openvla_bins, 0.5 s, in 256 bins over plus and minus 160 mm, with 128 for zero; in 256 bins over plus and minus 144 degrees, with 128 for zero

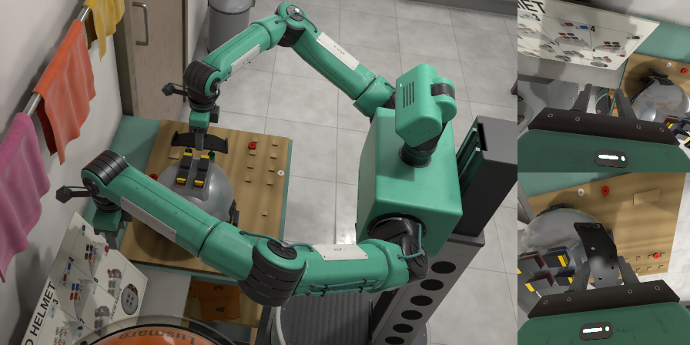R -156 -93 1491, -9 65 75, 11 -74 66, 53. L -314 137 1217, -9 65 76, 11 -75 65, 45. Base. Camera 1350, 10 -65 -75

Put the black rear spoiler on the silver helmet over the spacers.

128 129 129 128 128 128 108 128 128 128 128 128 128 105 128 128 128
